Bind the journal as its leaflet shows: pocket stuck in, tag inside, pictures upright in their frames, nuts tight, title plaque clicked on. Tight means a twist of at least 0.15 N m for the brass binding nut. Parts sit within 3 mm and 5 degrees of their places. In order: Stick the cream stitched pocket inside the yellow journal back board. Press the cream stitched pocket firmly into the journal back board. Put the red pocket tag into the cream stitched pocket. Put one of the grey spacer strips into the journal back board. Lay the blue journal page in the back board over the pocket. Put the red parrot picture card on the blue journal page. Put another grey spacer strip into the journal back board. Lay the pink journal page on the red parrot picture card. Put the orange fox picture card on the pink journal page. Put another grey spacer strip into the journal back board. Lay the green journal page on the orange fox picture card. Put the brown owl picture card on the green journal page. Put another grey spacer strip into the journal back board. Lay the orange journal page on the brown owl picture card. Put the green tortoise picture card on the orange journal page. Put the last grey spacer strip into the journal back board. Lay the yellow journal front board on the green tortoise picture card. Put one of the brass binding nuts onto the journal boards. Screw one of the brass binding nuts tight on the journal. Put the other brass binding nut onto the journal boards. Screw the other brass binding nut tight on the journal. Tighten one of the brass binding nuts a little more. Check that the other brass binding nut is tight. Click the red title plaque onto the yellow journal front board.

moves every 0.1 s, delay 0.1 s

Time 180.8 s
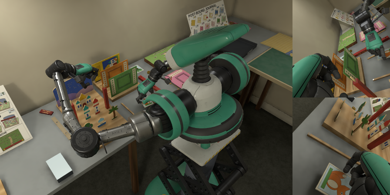C543 R499738501500600500415500448034t516514610i515580612m507545565r490542558l478542552e596692547 L433682473515597521443526422017t517476607i517431608m506457574r490459566l479461560e445673378

R543481537500497499500
R543484538499497499500m500500499r500501499l500500499
R543487538499497499500e548482490
R544491539500497499500e545482487
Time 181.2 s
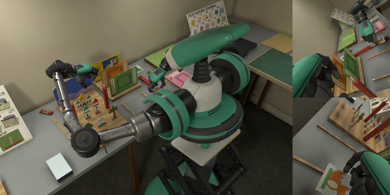C543 R516730516499600500417500444034t515514611i515580612m507545564r490543557l478542552e617686546 L433682473515597521443526422017t517476607i517431608m506457574r490459566l479461560e445673378

R544495539500497499500e542484484
R545499539499497499500
R545500540499497499500
R544501539500497500500
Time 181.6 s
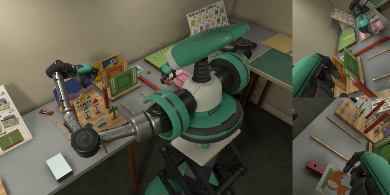C543 R533728531500600500419500441034t515514611i515580612m507545563r490543556l478542551e634679540 L433682473515597521443526422017t517476607i517431608m506457574r490459566l479461560e445673378

R543502539500497500500
R541508536500497499500
R537516532
R530523526500498499500
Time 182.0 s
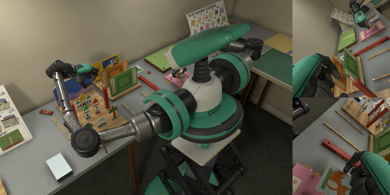C543 R551729547499600500421499438034t515514611i515580612m507545563r490543556l478542551e644674533 L433682473515597521443526422017t517476607i517431608m506457574r490459566l479461560e445673378

R522525519500498499500
R514521512500498500500
R508513506
R503506503
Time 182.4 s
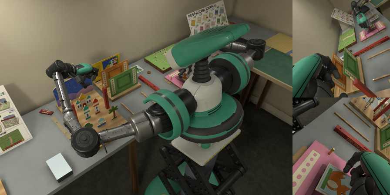C543 R561738555500600500423499436034t515514611i515580612m507545563r490543556l478542551e646674531 L433682473515597521443526422017t517476607i517431608m506457574r490459566l479461560e445673378

hold
R500500500500500499500t501508498m500500499
hold
hold
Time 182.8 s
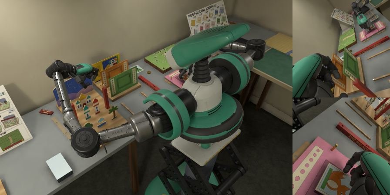C543 R562740556500600500423500436034t515514611i515580612m507545563r490543556l478542551e646675531 L433682473515597521443526422017t517476607i517431608m506457574r490459566l479461560e445673378

hold
hold
R499501501
R499503501500499500500
R499505501
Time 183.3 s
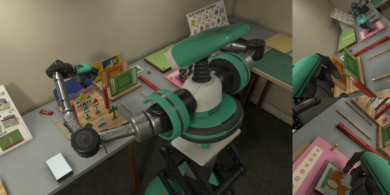C543 R561740556500600500423500436034t516514611i515580612m507545562r490543556l478542551e646675532 L433682473515597521443526422017t517476607i517431608m506457574r490459566l479461560e445673378

R499506501500499500500
R499504501
R500503500
hold
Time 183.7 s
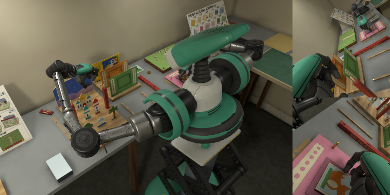C543 R561742557500600500424500435034t516514611i515580612m507545562r490543556l478542551e645676532 L433683473515597521443526422017t517476607i517431608m506457574r490459566l479461560e445673378

hold
hold
R500499501
R501499501
R501498501
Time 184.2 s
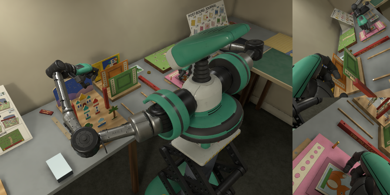C543 R561742557500600500424500435034t516514611i515580612m507545562r490543556l478542551e645676532 L433683473515597521443526422017t517476607i517431608m506457574r490459566l479461560e445673378

hold
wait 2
R500499500t500506499i501494499
R500497500t500502500i500498500
Rt500499501i500501501
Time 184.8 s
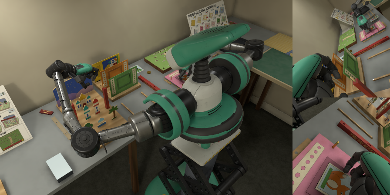C543 R561742557500600500424500435034t516514611i515580612m507545562r490543556l478542551e645676532 L433683473515597521443526422017t517476607i517431608m506457574r490459566l479461560e445673378

R500496500t500499502i500502502
R500492500t500498503i500503504
R500485500t500498503i500503504m500499505r500500503l500499501
R501479500t499498503m500499506r500498506l501498505
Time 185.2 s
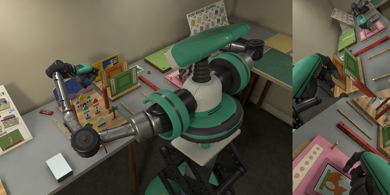C543 R561740557500600500424500435036t516513613i515582614m507545562r490543556l478542551e645675532 L433683473515597521443526422017t517476607i517431608m506457574r490459566l479461560e445673378

R501474500t499498502i500501501m500500506r500499503l501499504
R500476500t499498501m500500506r500498505l501498504
R500481499m500500505l501499504
R500489500m500499504r500498503l500499504
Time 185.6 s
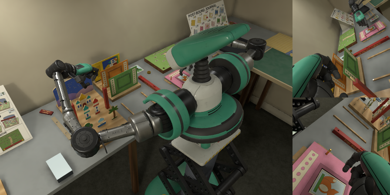C543 R561731557500600500424500435039t515510616i515584617m507544570r490542561l478540555e646673531 L433682473515597521443526422017t517476607i517431608m506457574r490459566l479461560e445673378

Rr500500502l500500502
Rr500500502l500500501
hold
hold
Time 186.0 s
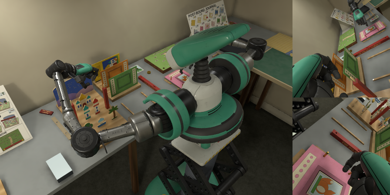C543 R561728557500600500424500435039t515509616i515584617m507543574r490540565l478539559e647673531 L433683473515597521443526422017t517476607i517431608m506457574r490459566l479461560e445673378

R502500501t501506492i501495492
R505501503t501511491i501489491
R513502509t501511493i501489493
R522503515t501509497i501490498
R533505523t500503499i500498499
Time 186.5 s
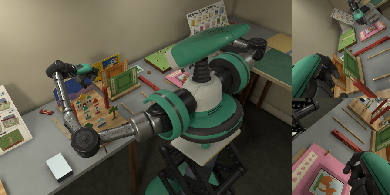C543 R564729559500600500424500435025t516519607i516574608m507543574r490540566l478539559e647673531 L433683473515597521443526422017t517476607i517431608m506457574r490459566l479461560e445673378

R541506528t501508497i501493497m500500498r500500498l501501499
R546507531t501500500i500498500m500500501r500500501l501500500
R547507532500501500500t501500501r500500501
R548507533t500499500i500498500m500500501r500500501
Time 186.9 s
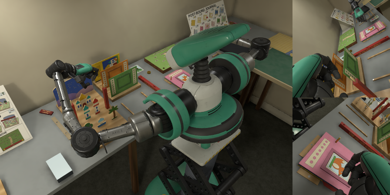C543 R579731569500600500424500435014t517526605i517567606m507543573r490540565l479539559e650671528 L433682473515597521443526422017t517476607i517431608m506457574r490459566l479461560e445673378

R548507533t501509497i502490496m500500497r500500497l500501498
R547507533t500501500i500499500m499500500r500500499l500500501
R544507531t500499501i499504501r500500501l500500501
R537506526i499506502
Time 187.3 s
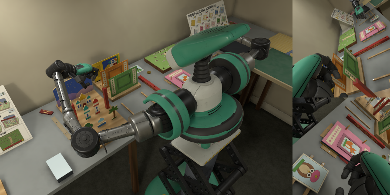C543 R599734583499600500423499436008t518529605i518562605m506543572r490540564l479539558e650671528 L433682473515597521443526422017t517476607i517431608m506457574r490459566l479461560e445673378

R528505520r500500501
R517503512
R508501506
R503500503
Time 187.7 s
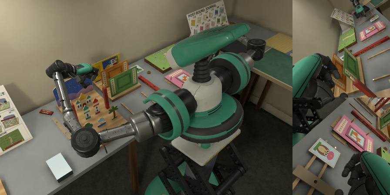C543 R611736591499600500423499436014t517526606i517568607m506543574r490540566l479539560e646674532 L433682473515597521443526422017t517476607i517431608m506457574r490459566l479461560e445673378

R501500501500500500500
hold
hold
R500505499
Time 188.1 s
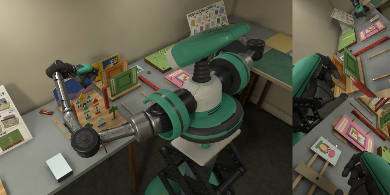C543 R612736592500600500423500436014t517526606i517568607m506543574r490540566l479539560e646675532 L433683473515597521443526422017t517476607i517431608m506457574r490459566l479461560e445673378

R501511499
R501518499500501500500
R501521500
R501519500
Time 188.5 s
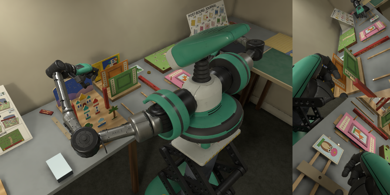C543 R612739592500600500423500436014t517526606i517568607m506543574r490540566l479539560e645676532 L433682473515597521443526422017t517476607i517431608m506457574r490459566l479461560e445673378

R500514500
R500508500
R500505500
hold
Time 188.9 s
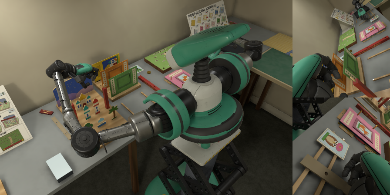C543 R612746592500600500423500436014t517526606i517568607m506543574r490540566l479539560e644677533 L433683473515597521443526422017t517476607i517431608m506457574r490459566l479461560e445673378

hold
hold
Rt500503500i500498500
R500500499t500505500i500495500
hold
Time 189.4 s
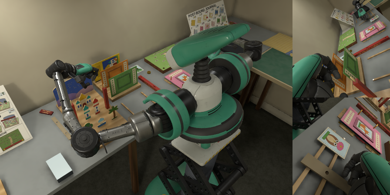C543 R612747592500600500423500436013t517527606i517567608m506543574r490540566l479539560e644678533 L433682473515597521443526422017t517476607i517431608m506457574r490459566l479461560e445673378

Rt500503500i500495500
R500499500t500501500i501495500
Rt500499499i500498499
Rt500501498i500497498m501501498r500500498l500500498
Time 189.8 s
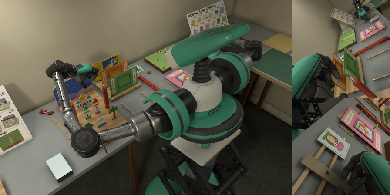C543 R612747591500600500423500436008t517530607i518563608m506543574r490540566l479539560e644677533 L433683473515597521443526422017t517476607i517431608m506457574r490459566l479461560e445673378

Ri500498498m501500497r500500497
Rt501505499i501496499m500500497r500500497l501500497
R500500500m500500497r500500497
Rt501505498i501494498m500500497r500500497l501501497
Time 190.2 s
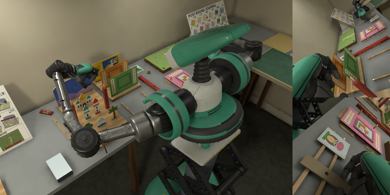C543 R612747592500600500423500436008t517530606i518563608m506543571r490540563l479539557e644678533 L433682473515597521443526422017t517476607i517431608m506457574r490459566l479461560e445673378

R500500500t501506497i501493497m500500497r500500497
R500499500t501507497i501492497m500500497r500500497l500500498
R499495499m500500497r500501497l500500498
R499490499
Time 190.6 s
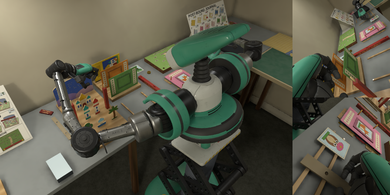C543 R612747592500600500423500436008t518530607i518563608m506543567r490540560l479540554e644678533 L433683473515597521443526422017t517476607i517431608m506457574r490459566l479461560e445673378

R495483495i501492496m500500497r500501498l500501498
R488478490
R479474483
R470473477501500501500m500501499r500501499l500501499
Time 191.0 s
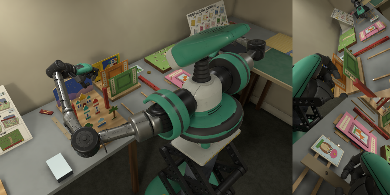C543 R609739589500600500423500436008t518530607i518562608m506543564r490541557l478541552e647675531 L433682473515597521443526422017t517476607i517431608m506457574r490459566l479461560e445673378

R464474472
R460477468
R458482466500499501500m500501500r499501499
R455489465
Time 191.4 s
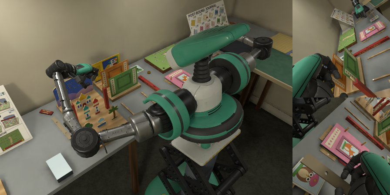C543 R594730577499600501423500436008t518530607i518562608m506544563r490542557l478541551e652669526 L433682473515597521443526422017t517476607i517431608m506457574r490459566l479461560e445673378

R454494465501500502500
R453498463
R454501463
R454505464500500502500
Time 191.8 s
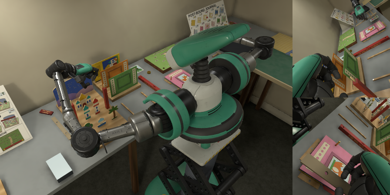C543 R575728563498600503423500436009t518530607i518562608m506545563r490543556l478542551e653667525 L433683473515597521443526422017t517476607i517431608m506457574r490459566l479461560e445673378

R454509465
R456512466501500502500
R461513469
R468511474
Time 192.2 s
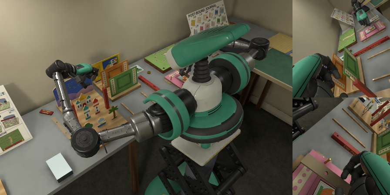C543 R557732549497600503423500436009t518530607i518562608m506545563r490543556l478542551e649672529 L433683473515597521443526422017t517476607i517431608m506457574r490459566l479461560e445673378

R477508482
R487504490
R494502496
hold
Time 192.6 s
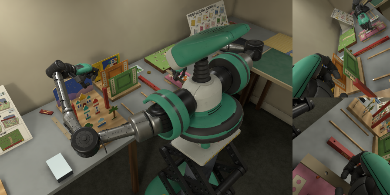C543 R548734542496600503423499436009t518530607i518562608m506545563r490543556l478542551e645676533 L433683473515597521443526422017t517476607i517431608m506457574r490459566l479461560e445673378

hold
hold
R500502500500498499500
R500504499500497498500
R499506499500497498500
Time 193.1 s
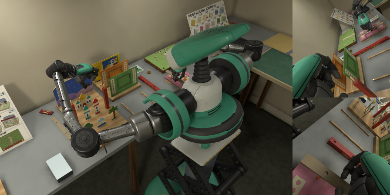C543 R548735542497600503425500434009t518530607i518562608m506545563r490543556l478542551e644677533 L433682473515597521443526422017t517476607i517431608m506457574r490459566l479461560e445673378

R499506500500498498500t499507496
R500506500
R500506500
R500508500
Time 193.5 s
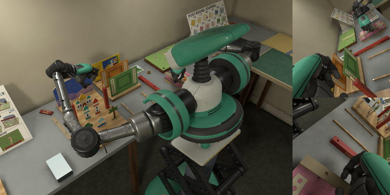C543 R548738542499600503426501433009t518530607i518562608m506545563r490543556l478542551e642679534 L433683473515597521443526422017t517476607i517431608m506457574r490459566l479461560e445673378

R500510500
R501511500
R501515500e497499502
R500516500e497501502
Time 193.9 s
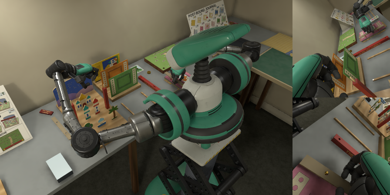C543 R548740542499600504426501433008t517531606i518562607m506545563r490543556l478542551e642679534 L433682473515597521443526422017t517476607i517431608m506457574r490459566l479461560e445673378

R499510501
R500511500
hold
hold
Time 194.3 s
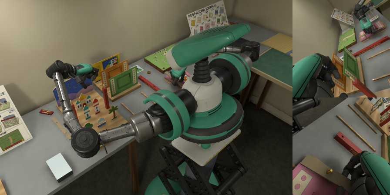C543 R548744542499600503426502433004t517533604i518559606m506545563r490543556l478542551e642679535 L433683473515597521443526422017t517476607i517431608m506457574r490459566l479461560e445673378

Rt501505499i501495498
Rt501503500
hold
Rt500503500i500497500
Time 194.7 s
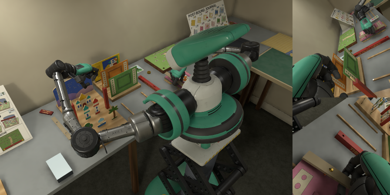C543 R548744542499600503426502433000t518538603i519554605m506545563r490543556l478542551e642680535 L433682473515597521443526422017t517476607i517431608m506457574r490459566l479461560e445673378

Rt500503500i500497500
Ri500497500
Rt500503499i500496499
Rt500501500i500499500m500499501r500500501l500500501
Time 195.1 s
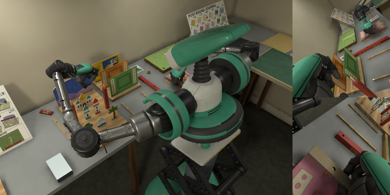C543 R548744542499600503426501433000t518540604i519552606m506545563r490543556l478542551e642680535 L433682473515597521443526422017t517476607i517431608m506457574r490459566l479461560e445673378

R500499500t500493503i499508502m500501504r500499502l500500503
Rt499488503i498516502m500499509r500498505l501498506
Rt499486503i498516502m500499509r500498508l501499504
Rt499490501
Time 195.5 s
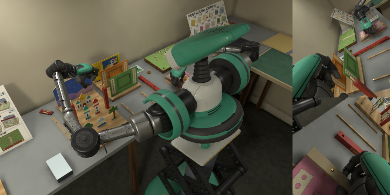C543 R548744542499600503426501433007t517532607i518563608m506544569r490541560l478540555e642680535 L433682473515597521443526422017t517476607i517431608m506457574r490459566l479461560e445673378

R500499500m500500503r500500504l500500502
Rt500498499r500500502
hold
Ri500500499l500500501
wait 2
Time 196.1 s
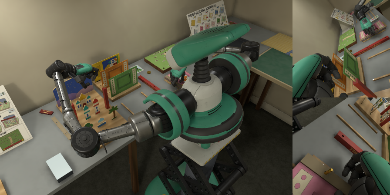C543 R548744542499600503426501433017t517524607i517569608m506544574r490540566l478540558e642680535 L433682473515597521443526422017t517476607i517431608m506457574r490459566l479461560e445673378

R500489500l501499501
R500479500
R500473500
R501476500
